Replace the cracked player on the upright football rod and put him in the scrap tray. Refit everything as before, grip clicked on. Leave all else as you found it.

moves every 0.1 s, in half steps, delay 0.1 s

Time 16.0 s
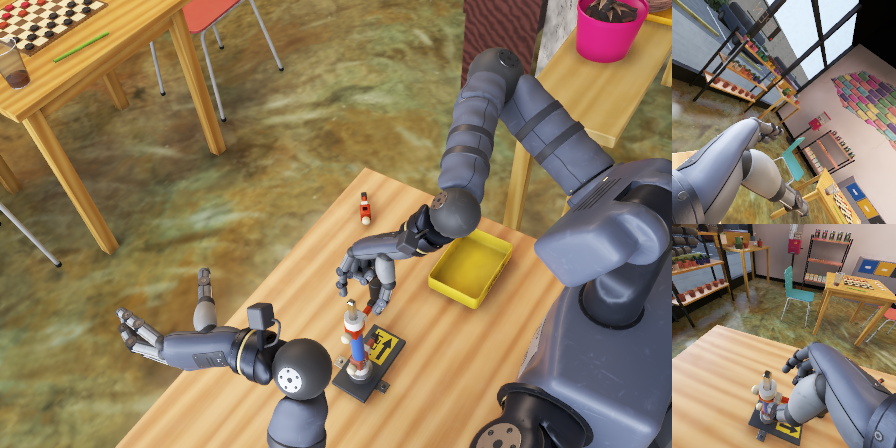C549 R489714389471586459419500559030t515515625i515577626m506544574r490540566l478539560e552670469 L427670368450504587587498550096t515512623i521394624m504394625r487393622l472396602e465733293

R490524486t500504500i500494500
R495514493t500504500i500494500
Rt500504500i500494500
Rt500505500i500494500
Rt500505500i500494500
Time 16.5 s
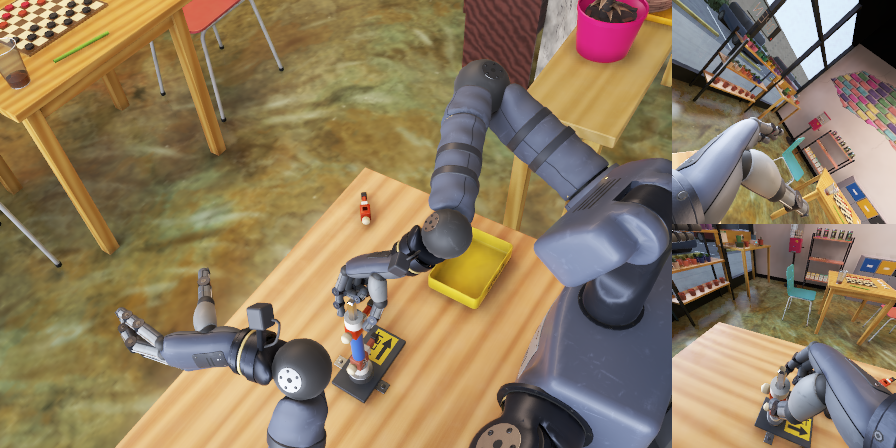C549 R487719387471586459419500559021t515520625i515569626m506544574r490540566l478539560e549672467 L427670368450504587587498550096t515512623i521394624m504394625r487393622l472396602e465733293

Rt500505500i500494500
Rt500504499i500495499
Rt501511497i502489496m500500498r500500498l501500498
R502496500t501518495i503482494m500500497r500500497
R502474500t501519495i503482494m500500497l501500497e510480497
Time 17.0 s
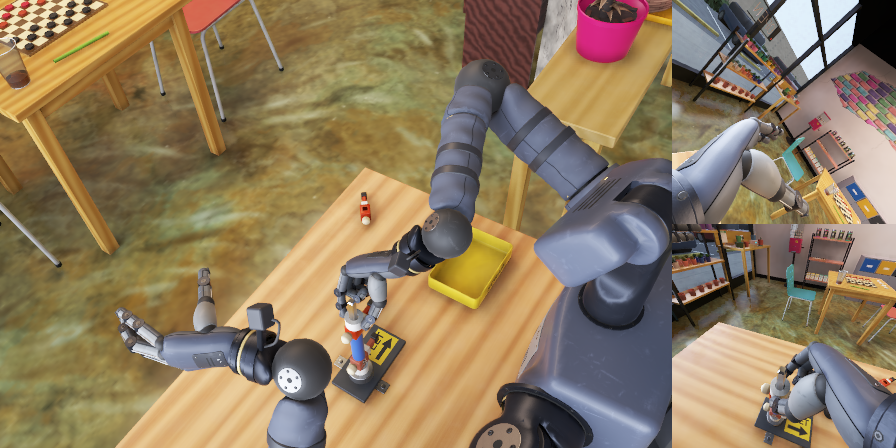C549 R487719387471586459419500559015t515524624i515565625m506544573r490541565l479539559e549672467 L427670368450504587587498550096t515512623i521394624m504394625r487393622l472396602e465733293

R502448500t501519495i503481494m500500497r500500497l501500497
R502424500m500500497r500500497
R499414504m500500497r500500497l500500498
R488422514m500500497r500500497l500500498
R476446527
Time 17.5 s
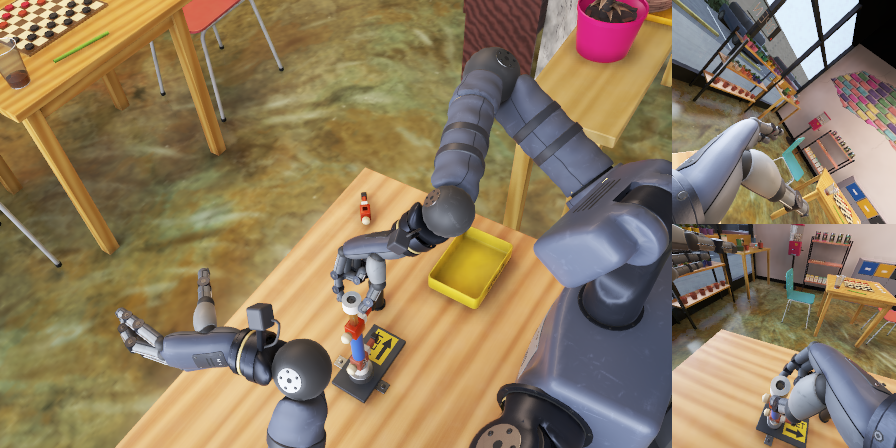C549 R487702387471586459419500559014t515525624i516564625m506544568r490540560l479539555e554664467 L427670368450504587587498550096t515512623i521394624m504394625r487393622l472396602e465733293

R462502539i502483494m500500497r500501497l500501498e510514517
R455554548
R455582546t503518495m500500497l500501498
R460588541m500501498r499501499
R465592538e494554517
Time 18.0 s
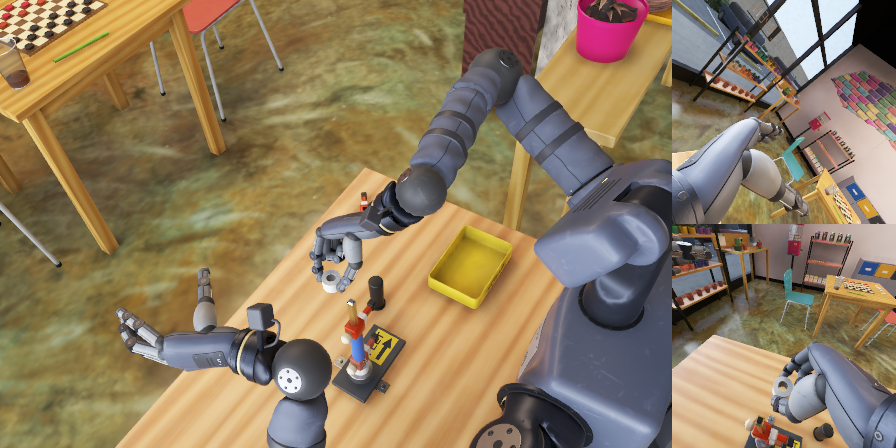C549 R477710398471586459419501559013t514525624i516563625m507544564r491541557l479540552e554674473 L427670368450504587587498550096t515512623i521394624m504394625r487393622l472396602e465733293

R465590538
R464590540r500501499l500501499
R464590540
R465590538e497550510
R465590536
